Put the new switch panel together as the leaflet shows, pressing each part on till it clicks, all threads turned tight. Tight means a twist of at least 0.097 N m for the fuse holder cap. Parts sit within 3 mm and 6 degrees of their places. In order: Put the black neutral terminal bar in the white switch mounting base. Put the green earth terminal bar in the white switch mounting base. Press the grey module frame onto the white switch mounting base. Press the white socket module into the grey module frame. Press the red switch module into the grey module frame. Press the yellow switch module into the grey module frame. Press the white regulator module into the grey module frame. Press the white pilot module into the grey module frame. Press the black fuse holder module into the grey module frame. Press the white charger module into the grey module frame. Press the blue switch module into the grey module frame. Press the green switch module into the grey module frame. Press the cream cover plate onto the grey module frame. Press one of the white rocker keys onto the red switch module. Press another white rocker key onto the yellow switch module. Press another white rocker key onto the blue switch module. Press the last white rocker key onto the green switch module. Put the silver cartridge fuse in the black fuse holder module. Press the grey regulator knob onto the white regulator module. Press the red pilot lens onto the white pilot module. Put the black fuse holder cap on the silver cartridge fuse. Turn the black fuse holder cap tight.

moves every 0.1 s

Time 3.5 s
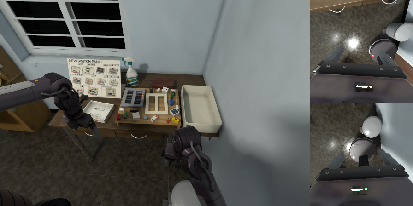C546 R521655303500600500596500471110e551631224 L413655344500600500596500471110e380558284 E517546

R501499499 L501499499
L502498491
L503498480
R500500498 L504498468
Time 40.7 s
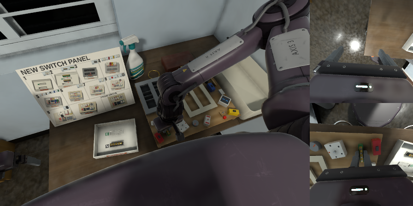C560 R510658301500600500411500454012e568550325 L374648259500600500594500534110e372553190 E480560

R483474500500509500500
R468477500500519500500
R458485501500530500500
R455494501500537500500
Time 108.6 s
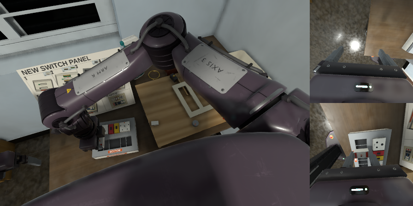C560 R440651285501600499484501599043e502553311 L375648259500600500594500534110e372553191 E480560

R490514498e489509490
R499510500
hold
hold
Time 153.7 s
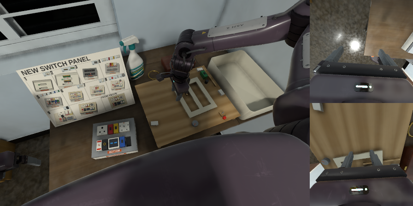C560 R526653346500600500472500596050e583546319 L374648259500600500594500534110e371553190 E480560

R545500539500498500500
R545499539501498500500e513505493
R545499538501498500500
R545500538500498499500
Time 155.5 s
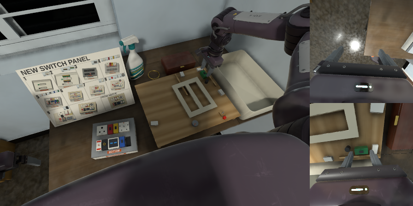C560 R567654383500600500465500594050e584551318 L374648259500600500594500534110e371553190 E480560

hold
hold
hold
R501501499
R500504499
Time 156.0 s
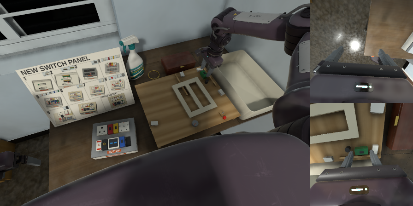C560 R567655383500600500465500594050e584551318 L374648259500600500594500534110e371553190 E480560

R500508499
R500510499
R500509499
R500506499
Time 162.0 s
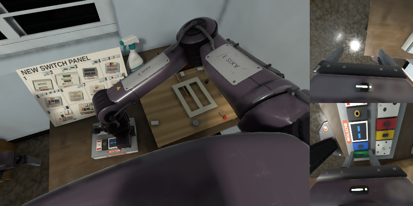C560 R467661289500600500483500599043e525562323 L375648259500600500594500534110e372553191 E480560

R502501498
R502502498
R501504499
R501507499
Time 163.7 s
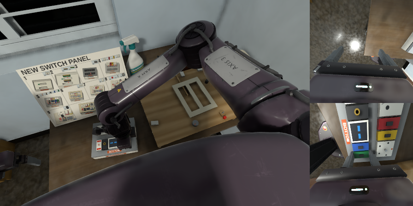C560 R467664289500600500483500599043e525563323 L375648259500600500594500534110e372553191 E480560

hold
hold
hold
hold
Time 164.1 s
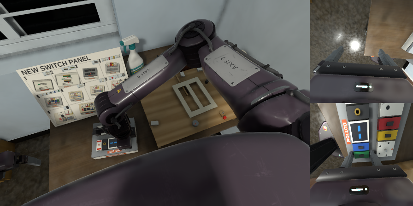C560 R467664289500600500483500599050e524563323 L375648259500600500594500534110e372553191 E480560

R501499500
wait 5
R502500500
hold
hold
hold
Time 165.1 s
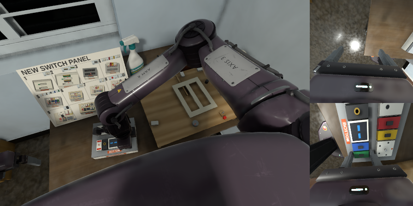C560 R468664289500600500483500599050e525563323 L375648259500600500594500534110e372553191 E480560

R502489501500500500497
R505479503500501500500
R517478510500505500500
R530482519500509501500
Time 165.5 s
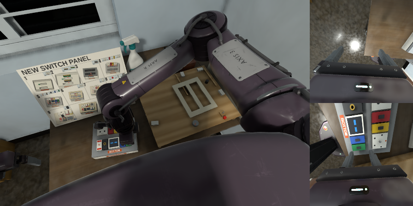C560 R473657293500600500488500599047e530559325 L375648259500600500594500534110e372553191 E480560

R540490527500514501500
R545497532500518501500e553492506
R547500533500522501500
R547500533500524501500
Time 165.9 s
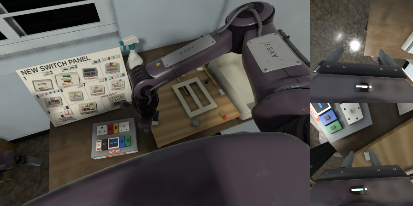C560 R492655307498600501518500598047e553555327 L375648259500600500594500534110e372553190 E480560

R547500532500525501500
R548499532500527501500
R548499533501527501500e550494483
R548500534501527500500e545495481
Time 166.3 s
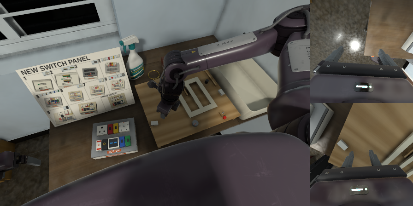C560 R512655322497600502556500583047e579554321 L374648259500600500594500534110e371553190 E480560

R547500533501527500500e540496480
R548500533501526501500
R547500533501523501500
R546499532501521500500
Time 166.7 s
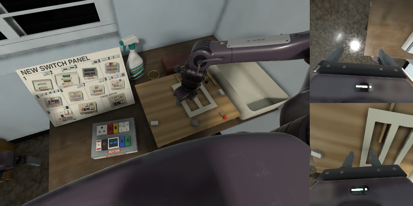C560 R533655337497600504583500556047e596553311 L374648259500600500594500534110e371553190 E480560

R542500528501517500500
R535501524501513500500
R525503517500508500500
R516505510500504500500e500498500
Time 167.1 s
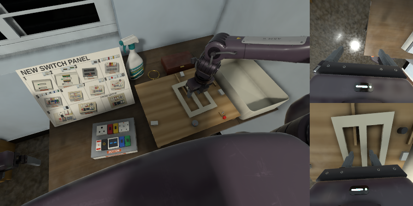C560 R546655346498600505591500541047e602553305 L374648259500600500594500534110e371553190 E480560

R508504505
hold
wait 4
R500499499
hold
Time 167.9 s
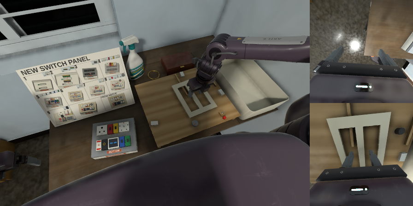C560 R548657347498600505592500540047e602553305 L374648259500600500594500534110e371553190 E480560

R500499499
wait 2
R500501499500501500486
R500504500
R501507500
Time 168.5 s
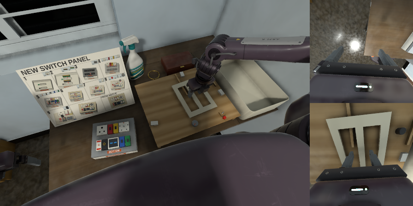C560 R548658347498600505592500539047e602553305 L374648259500600500594500534110e371553191 E480560

R501508499
R500507499
R500505499
R501503499
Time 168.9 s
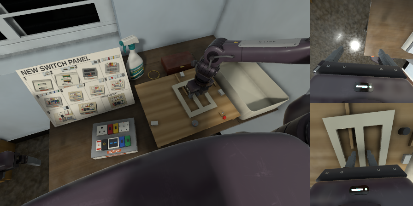C560 R548661347498600505592500539033e601554306 L374648259500600500594500534110e371553190 E480560

hold
hold
hold
R500499499501500500466
hold
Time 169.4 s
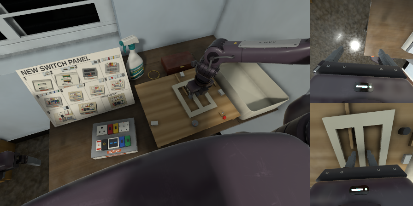C560 R548661347498600506592499539033e601554306 L374648259500600500594500534110e371553190 E480560

R501500500500500500500
hold
R500500499
hold
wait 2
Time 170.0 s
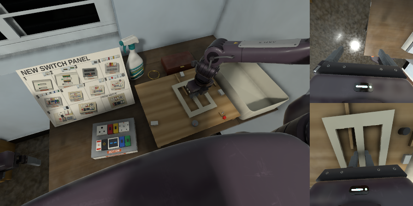C560 R548661347498600506592499539020e601554306 L374648259500600500594500534110e371553191 E480560

R496490497
R490481493500498500500
R476481486500494500500
R461488478499489500500
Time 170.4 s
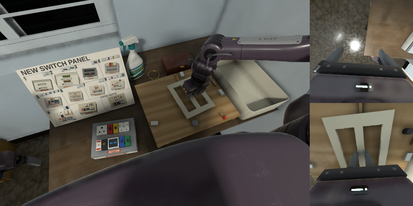C560 R539655343498600505589500545020e600553306 L374648259500600500594500534110e371553191 E480560

R450494473499484499500e472497525
R446498471499481499500
R445499471499478500500
R446499469499476500500
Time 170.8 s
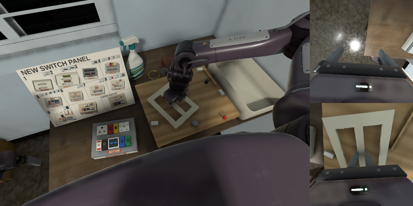C560 R516654330498600503571500570020e586553317 L374648259500600500594500534110e371553190 E480560

R447499469499475500500e451501523
R446499470499474500500 Le499499502
R446499470500474499500
R446500470500474499500
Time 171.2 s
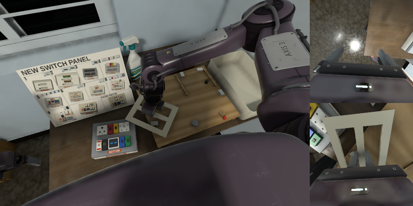C560 R491654317498600501538499593020e562553326 L374648259500600500594500534110e372553190 E480560

R447500470499474499500
R447499470499475500500
R447499470500477500500
R448499471500480500500e439500488
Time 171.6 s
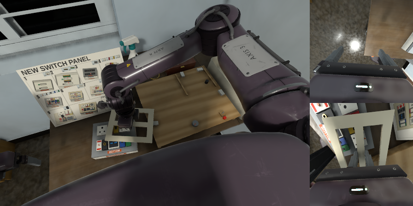C560 R467654304500600500502500600020e535556326 L375648259500600500594500534110e372553190 E480560

R452500473500484500500
R459502477500487500500
R473506484500492500500
R485510491501496501500
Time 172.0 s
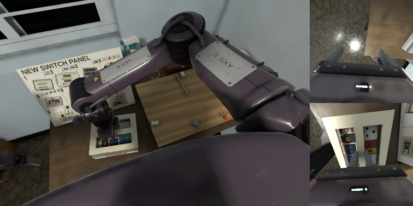C560 R452656296500600500485500599020e516557320 L375648259500600500594500534110e372553191 E480560

R494507496
R500502499500500500500
hold
hold
hold
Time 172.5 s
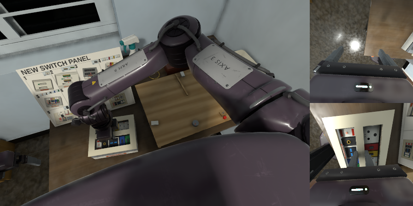C560 R450658295500600500484500599020e513558318 L375648259500600500594500534110e372553191 E480560

hold
hold
R502498500
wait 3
R501501499
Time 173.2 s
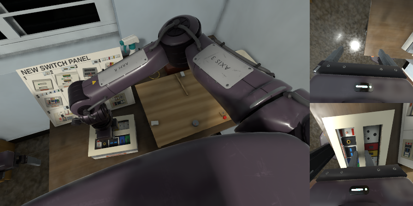C560 R451657295500600500484500599020e514558318 L375648259500600500594500534110e372553191 E480560

R501503499
R501505499
R501506499
R502505500
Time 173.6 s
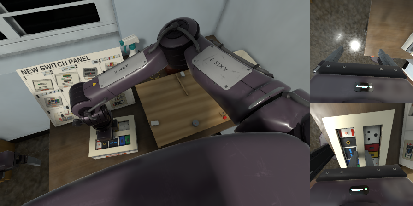C560 R451660295500600500484500599020e513559318 L375648259500600500594500534110e372553191 E480560

R503503500
R502501499
R501500498
R500500499
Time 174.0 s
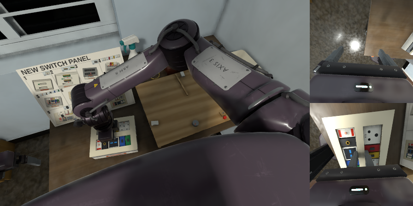C560 R451661295500600500484500599020e513560318 L375648259500600500594500534110e372553191 E480560

R500500500
hold
R501500501
R502500500
hold
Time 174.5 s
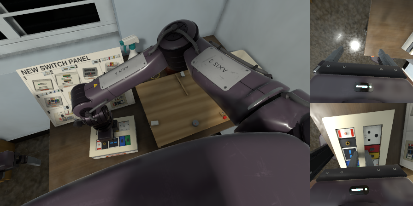C560 R450661296500600500484500599020e513560318 L375648259500600500594500534110e372553191 E480560

hold
R501500499500500500510
R501500499500500500507
hold
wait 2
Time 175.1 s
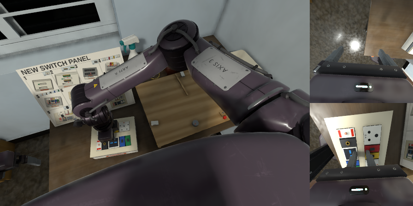C560 R450661295500600500484500599027e513560318 L375648259500600500594500534110e372553191 E480560

hold
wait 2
R501499500500500500473
R501498500
R501498499
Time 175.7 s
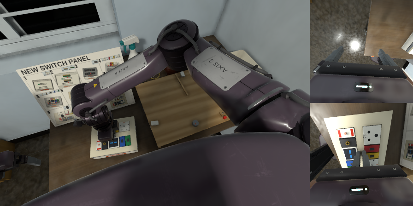C560 R451661295500600500484500599000e513560318 L375648259500600500594500534110e372553191 E480560

hold
hold
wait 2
R501502500
R501504500
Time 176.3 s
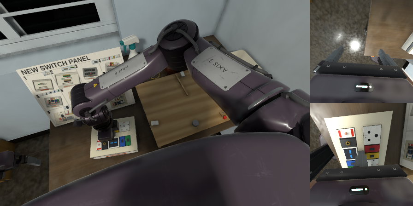C560 R450661295500600500484500599000e513560318 L375648259500600500594500534110e372553191 E480560

R501506499
R501507499
R502510499
R502513499
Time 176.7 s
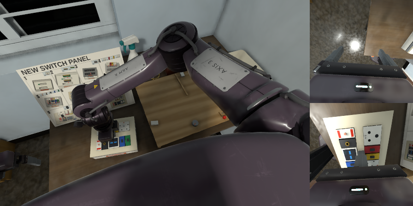C560 R450663296500600500484500599000e512561318 L375648260500600500594500534110e371553191 E480560

R502513499
hold
R502508500
R502504499
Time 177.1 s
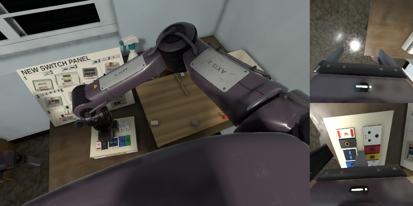C560 R450662296500600500484500599000e512561318 L374648260500600500594500534110e371553192 E480560

R502503499
hold
hold
hold
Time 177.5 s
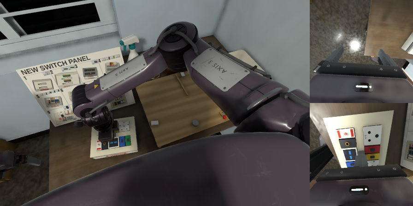C560 R450662296500600500484500599000e513561318 L375648259500600500594500534110e372553191 E480560

R502498499
R502493499e499494500
R501487500e500490501
R501485500
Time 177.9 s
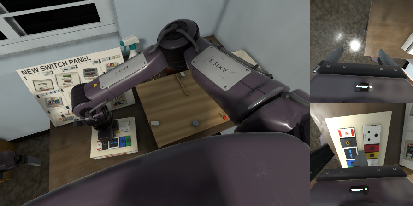C560 R451660295500600500484500599000e513559318 L375648259500600500594500534110e372553191 E480560

R501490499
hold
hold
hold
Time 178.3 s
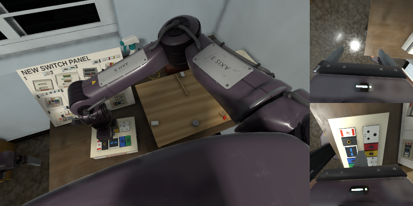C560 R450658295500600500484500599000e514558318 L375648259500600500594500534110e372553191 E480560

R509495505500500500532
R517492513
R527493523500499501500
R537497530
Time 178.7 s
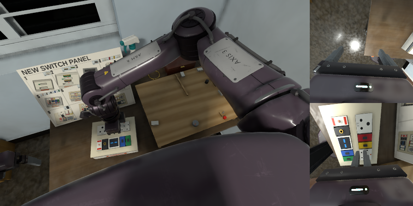C560 R459655303500600500483500599017e522556322 L375648259500600500594500534110e372553191 E480560

R543499536500499500500e540490514
R545499538 Le499500502
R546499539
R546499539500499500500
